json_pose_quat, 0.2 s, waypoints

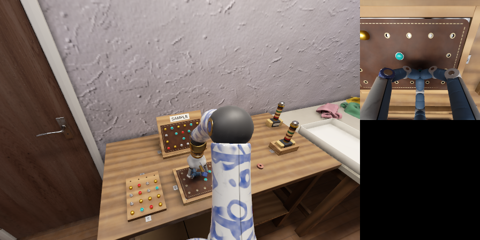R 483 -112 36, -1 -1 -100, 52 86 -1, 3, tips 0 -8 133, 7 5 133, -9 6 133. Base. Camera 24 123 730, 78 -26 -57, -32 -95 0
{"arm": {"position": [0.483, -0.112, 0.036], "rotation": [0.002, -0.268, -0.963, 0.003], "gripper": 0.003, "thumb": [0.000, -0.008, 0.133], "index": [0.007, 0.005, 0.133], "middle": [-0.009, 0.006, 0.133]}, "base": [0.000, 0.000, 0.000]}

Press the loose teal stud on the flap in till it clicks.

{"arm": {"position": [0.483, -0.112, 0.027], "gripper": 0.000, "thumb": [0.000, -0.004, 0.132], "index": [0.004, 0.002, 0.133], "middle": [-0.005, 0.003, 0.133]}}
